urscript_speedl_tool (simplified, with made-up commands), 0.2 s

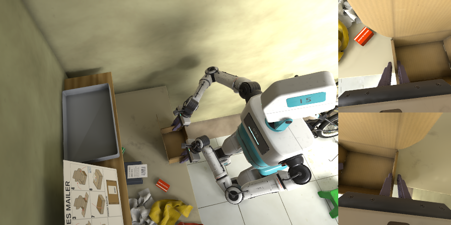R 60 1410 645, -37 92 -13, -26 3 96, 19. L 104 1416 429, -38 92 -10, -24 0 97, 19. Base. Camera 2235, 2 88 47, 100 -2 0

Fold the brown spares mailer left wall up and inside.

right: speedl(in_tool([-0.017, 0.014, 0.029, 0.01, -0.01, -0.02]), a=5)
right: rq_move(210)
left: speedl(in_tool([-0.010, -0.013, 0.029, 0.00, 0.00, 0.00]), a=5)
left: rq_move(209)
set_base([0.000, 0.000, 0.00])
